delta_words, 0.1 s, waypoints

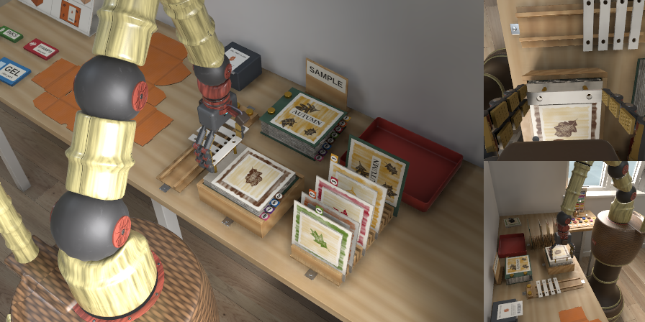R -137 1168 1071, -1 100 0, 63 0 78, 119. Base. Camera 2075, -6 75 66, 100 8 0

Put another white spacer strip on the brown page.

R down 6 tipaway 0 close 10 B500500500
